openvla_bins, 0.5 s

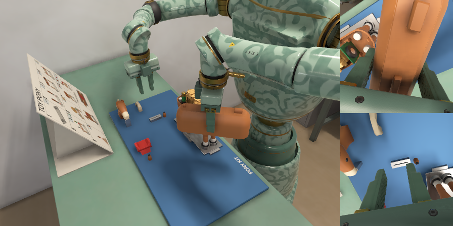R -88 -91 924, 9 76 64, 88 -36 30, 30. L 116 18 681, 8 76 64, -25 64 -73, 58. Base. Camera 657, -8 -76 -64

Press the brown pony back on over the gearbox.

100 156 179 128 127 128 69 114 80 147 134 183 174 112 128 128 128
